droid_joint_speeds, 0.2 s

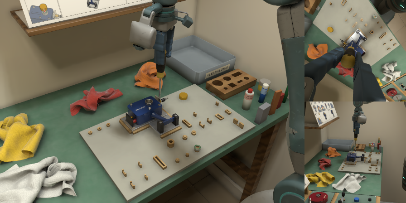R joints 11 21 88 2 69 -33, 577 -99 269, 3 3 -100, -36 93 2, 32. Torso joints 113. Base. Camera 13 436 695, 59 -53 -60, -66 -75 0

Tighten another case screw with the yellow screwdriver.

[-0.01, -0.01, 0.00, -0.02, 0.00, -0.10, 0.74, 0.000, 0.000, 0.000, 0.00]
